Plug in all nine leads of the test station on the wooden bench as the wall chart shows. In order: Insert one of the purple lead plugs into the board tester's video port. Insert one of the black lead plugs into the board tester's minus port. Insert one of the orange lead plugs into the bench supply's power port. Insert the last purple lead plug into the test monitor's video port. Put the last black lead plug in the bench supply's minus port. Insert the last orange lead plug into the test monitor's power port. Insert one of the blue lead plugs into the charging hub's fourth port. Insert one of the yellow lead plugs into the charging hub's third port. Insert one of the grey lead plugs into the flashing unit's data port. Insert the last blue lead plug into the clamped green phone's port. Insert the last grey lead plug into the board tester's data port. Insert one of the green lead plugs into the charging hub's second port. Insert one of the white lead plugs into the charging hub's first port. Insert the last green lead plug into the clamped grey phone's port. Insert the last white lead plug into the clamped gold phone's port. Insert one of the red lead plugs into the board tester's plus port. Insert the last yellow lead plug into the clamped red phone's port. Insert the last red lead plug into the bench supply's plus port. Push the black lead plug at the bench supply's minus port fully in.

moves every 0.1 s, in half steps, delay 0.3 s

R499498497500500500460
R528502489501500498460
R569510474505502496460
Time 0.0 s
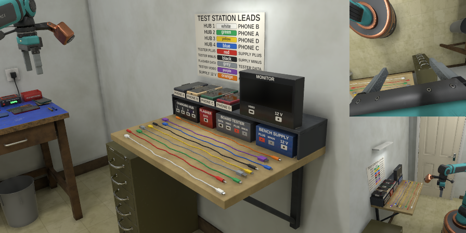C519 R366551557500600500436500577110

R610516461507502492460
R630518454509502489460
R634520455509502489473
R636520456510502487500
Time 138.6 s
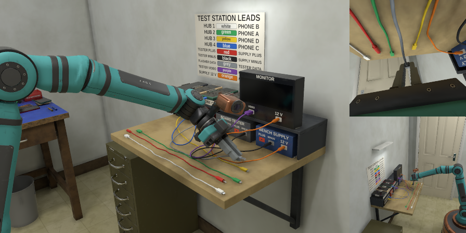C519 R542616487561564454560500580013

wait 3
R497496498
R497496498500498500500
hold
hold
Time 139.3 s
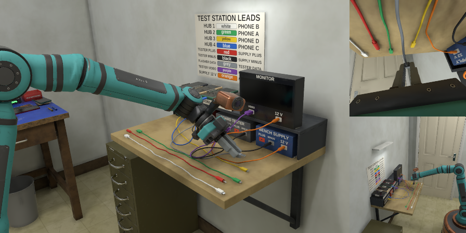C519 R542615488563564457556500583013

hold
R505476515500484500500
R512454531500468500500
R517432545500454500500
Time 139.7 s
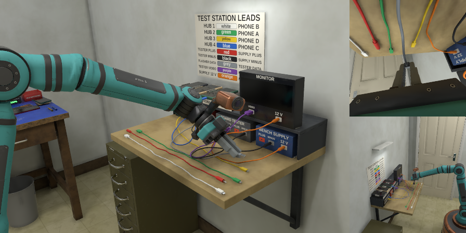C519 R542615488563564457556500583013

R518428548501450498500
R517428552501448498500
R515430553501448498500
R508434561503448499500
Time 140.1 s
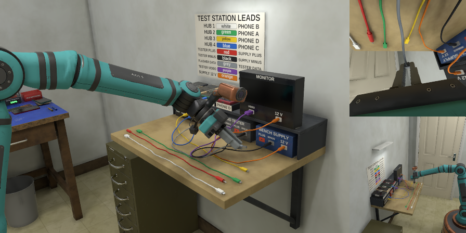C519 R544608492569565468541501591013

R500438570503448499500
R485446584503448499500
R472458597501448498500
R454472615501450498500
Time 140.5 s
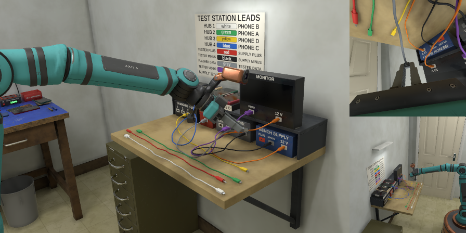C519 R546597502576565490513501599013

R441484630503450499500
R429492637502452501500
R426496640502452501500
R426498640502454501500
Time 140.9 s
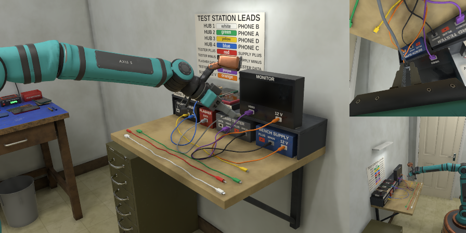C519 R542591518576564511484501599013

R427500641503454499500
R437514637502458501500
R451534629502462501500
R481566605502472501500
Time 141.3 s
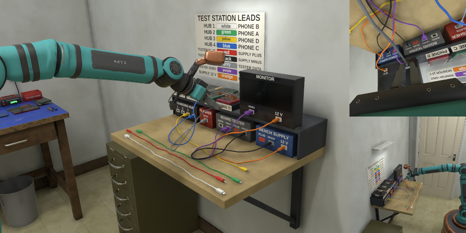C519 R531590541570565531459501591013

R509592575
R523612547
R526614527
R516582512
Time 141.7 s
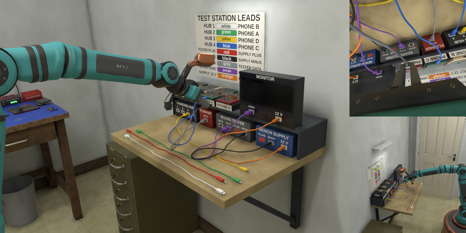C519 R524597561563564544442501582013

R507542504
hold
hold
hold
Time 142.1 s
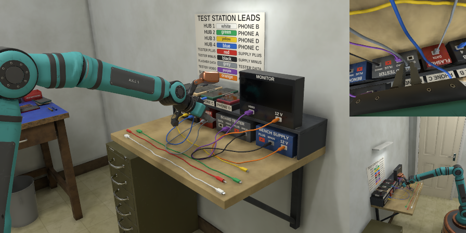C519 R528614566562564545441500581013

hold
hold
R505518510501500498500
R513536522502500497500
R519548530502500497500
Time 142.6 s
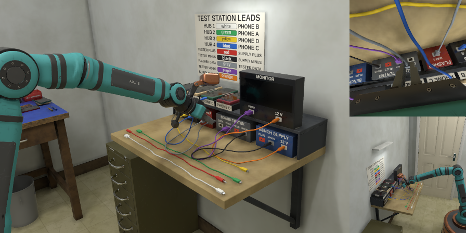C519 R528615566562564545441500581013

R520544528502500497500
R519524523
R516512516
R514502511
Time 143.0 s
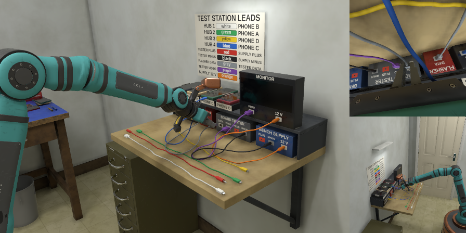C519 R530621569563563546441500581013

R510496506
R509496505
R509496505
R509498508
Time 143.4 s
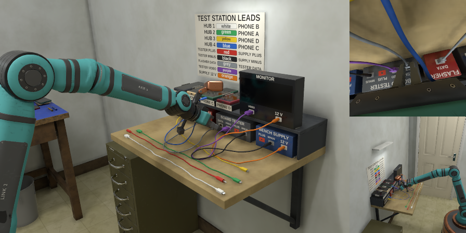C519 R533623572563562546441500581013

R510498506
R509498508
R510498506
R512498507
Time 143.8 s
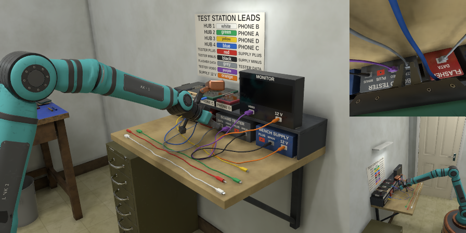C519 R535623573563562546441500580013

R514498508
R514498508
R515498509
hold
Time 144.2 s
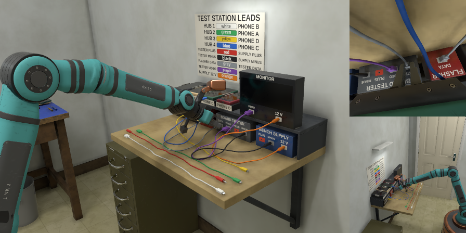C519 R536623574563563546441500581013

R507498504
hold
hold
R502498501
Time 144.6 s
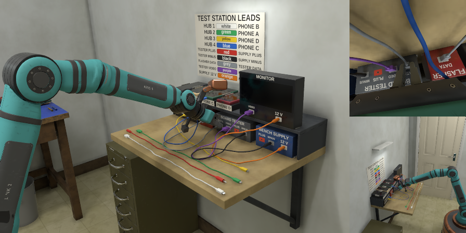C519 R537623575562563546441500581013

R498498496
hold
hold
R498498496
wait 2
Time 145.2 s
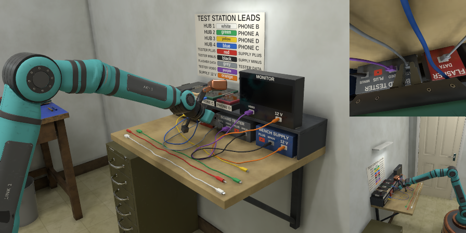C519 R537623575563562546441500580013

hold
R498498499500500500510
R498498499500500500509
R498496499
hold
R496494495
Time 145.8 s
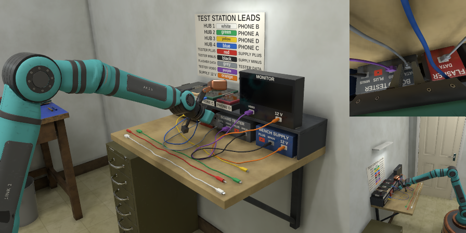C519 R537623575563562547441500580023

R481480484
R462460470
R436436452
R418422439
R407416430
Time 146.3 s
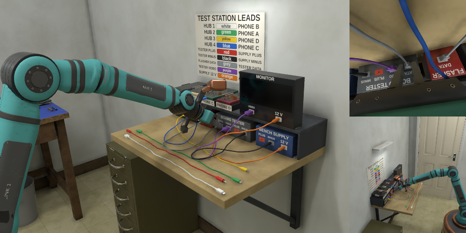C519 R536622574563562547441500580022

R403414432
R397414445499490502500
R393420464499478502500
R396432491498464503500
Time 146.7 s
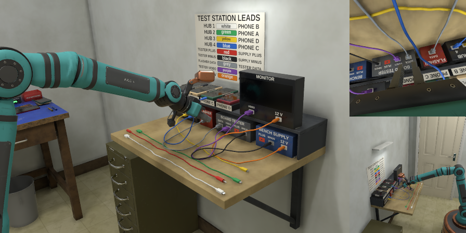C519 R523610564563562547441500580022

R405446515498456503500
R417464534498452503500
R424476541499448502500
R431486540499448502500
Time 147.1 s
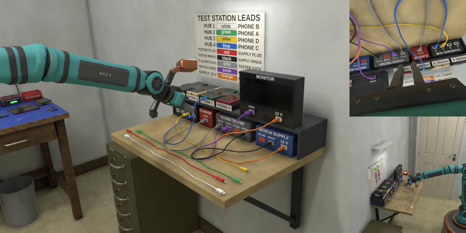C519 R506598559557563554431500573022

R435492538500446500500
R438500537500448500500
R439506536502448501500
R440510534501448503500
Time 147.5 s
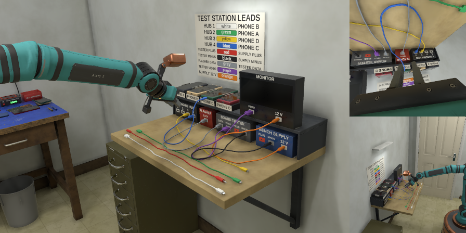C519 R495594565541564565415500553022

R441512532501448503500
R443516533502446501500
R443518533502448501500
R443518533502448501500
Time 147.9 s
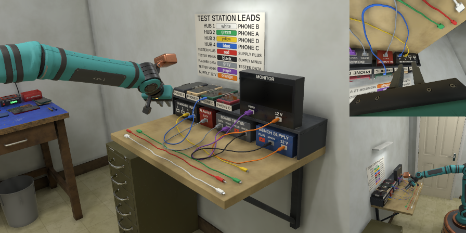C519 R483595571518564574403500523022

R442518531499448502500
R442518531499448502500
R444518532499448502500
R444520532502448501500
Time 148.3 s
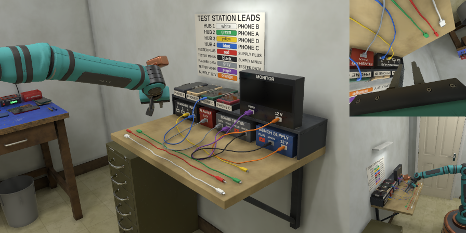C519 R474598577496564577400501494022

R442524531502448501500
R441534532502448501500
R442550535499450502500
R454572533499464502500
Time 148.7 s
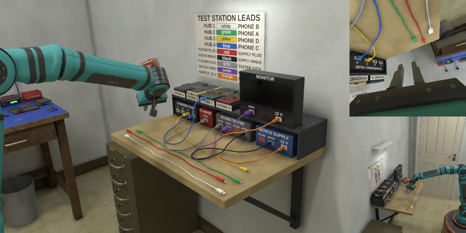C519 R464601582474564572406501466022

R468586530499478502500
R483568517
hold
R497510501
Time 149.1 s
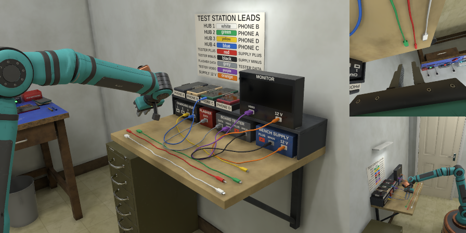C519 R456610588457564563418501443022

hold
hold
R501498498
hold
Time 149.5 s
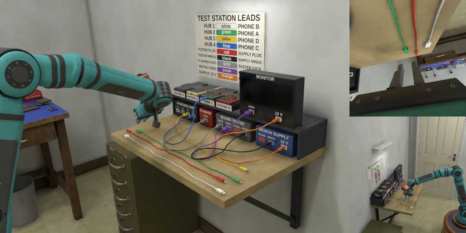C519 R454617590455564562419500441022

hold
R502496497
hold
hold
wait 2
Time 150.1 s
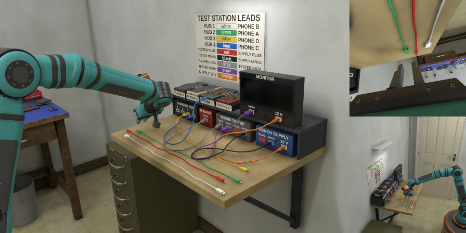C519 R454617590455564562419500441022

R493522508
R485544517
R482558522
R484552519
R489538510
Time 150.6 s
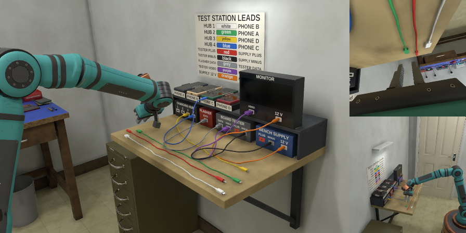C519 R454618590455564562419500441022

R495528504
R498516499
R499508497
hold
